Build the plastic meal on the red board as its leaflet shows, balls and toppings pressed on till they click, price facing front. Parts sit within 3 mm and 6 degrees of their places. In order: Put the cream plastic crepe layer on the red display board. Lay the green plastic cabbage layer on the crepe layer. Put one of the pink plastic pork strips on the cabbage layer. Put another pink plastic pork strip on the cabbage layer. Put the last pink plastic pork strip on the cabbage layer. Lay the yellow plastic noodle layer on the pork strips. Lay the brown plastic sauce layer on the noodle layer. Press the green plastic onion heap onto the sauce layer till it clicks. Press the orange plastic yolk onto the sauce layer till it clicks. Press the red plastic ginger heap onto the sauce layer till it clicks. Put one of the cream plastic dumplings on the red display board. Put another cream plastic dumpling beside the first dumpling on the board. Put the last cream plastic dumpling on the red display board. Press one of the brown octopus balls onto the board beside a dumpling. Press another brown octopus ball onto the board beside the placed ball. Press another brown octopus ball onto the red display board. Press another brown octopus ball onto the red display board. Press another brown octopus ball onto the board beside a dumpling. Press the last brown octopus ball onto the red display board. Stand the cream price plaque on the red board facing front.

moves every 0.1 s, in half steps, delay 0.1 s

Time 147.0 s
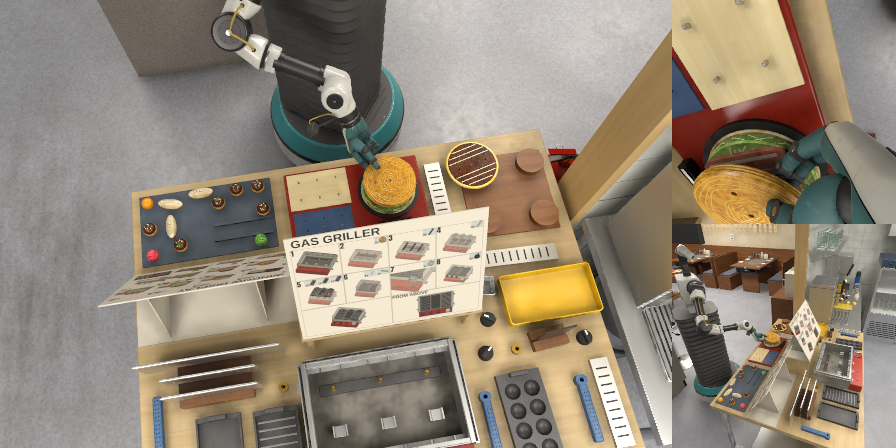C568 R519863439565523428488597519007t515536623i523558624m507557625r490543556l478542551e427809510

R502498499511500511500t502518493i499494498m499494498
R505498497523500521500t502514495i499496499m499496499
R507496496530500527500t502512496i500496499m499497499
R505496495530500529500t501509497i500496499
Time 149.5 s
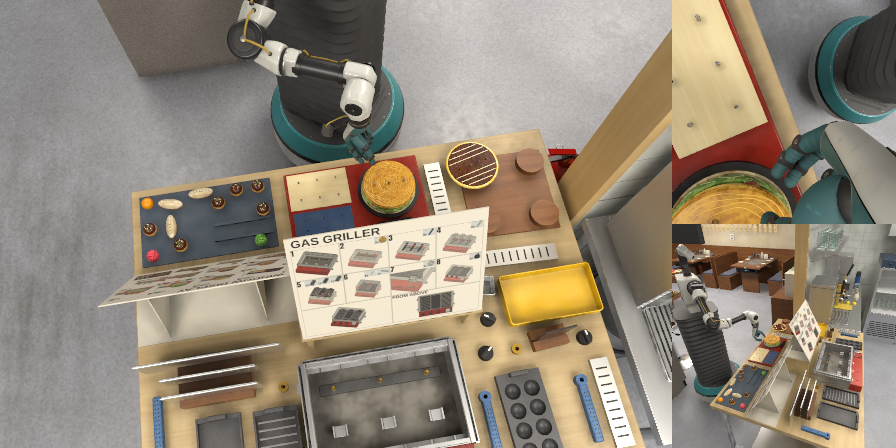C568 R512860446547570446455571554031t515524624i524570625m506569626r490540566l478539558e434797497

hold
hold
hold
R525498507500504500500t500501500m500499500
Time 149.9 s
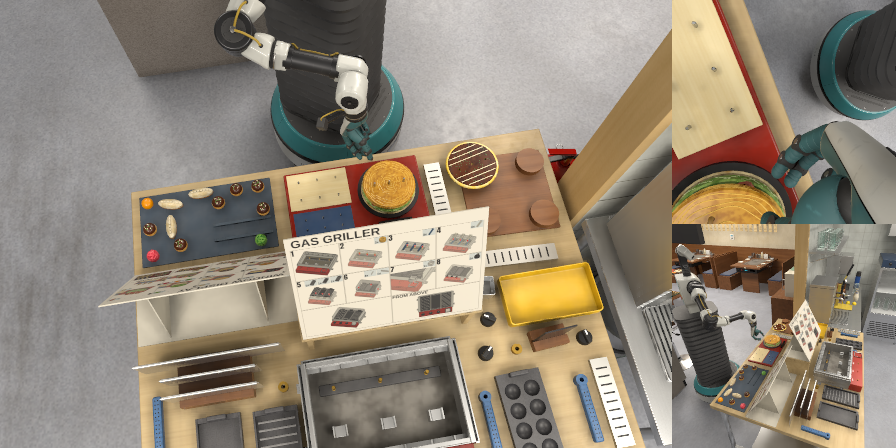C568 R512859447548569446456572554031t515524624i524570625m506569626r490540566l479539559e433794496

R550500513498510499500i500499500
R577502523498514499500
R589502524498516501500
R600502527498518501500
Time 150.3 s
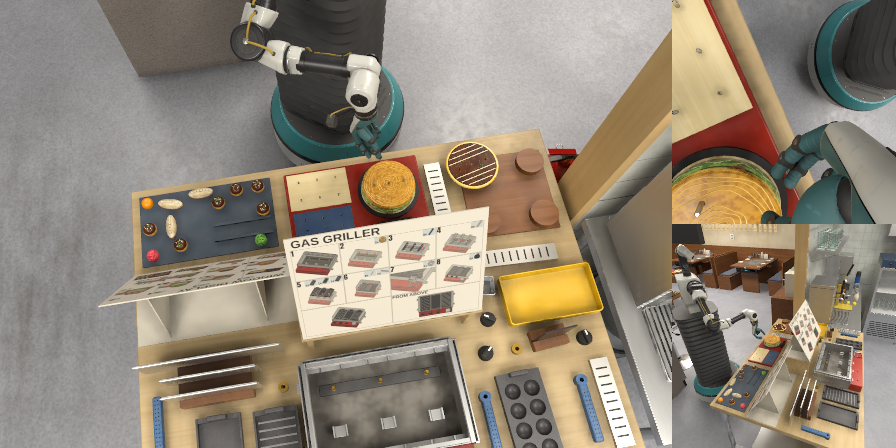C568 R522860449545569443460572556029t515525624i524569625m506569626r490540566l479539559e451820507

R608502529498520501500
R614502532498522501500
R615502533498522501500
R615502533496522501500
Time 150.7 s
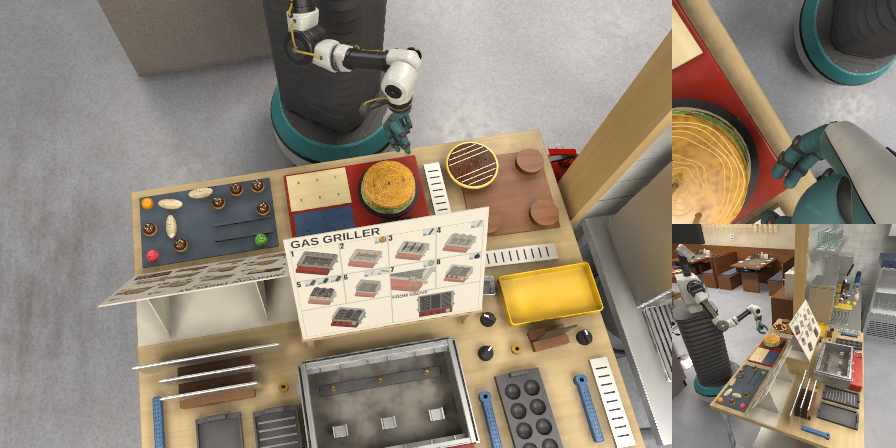C568 R544861455536569437468572561029t515525624i524569625m506568626r490540566l479539559e485831521

R614502532496522499500
R614500532496520499500
R612500530498520499500
R604500530498520499500
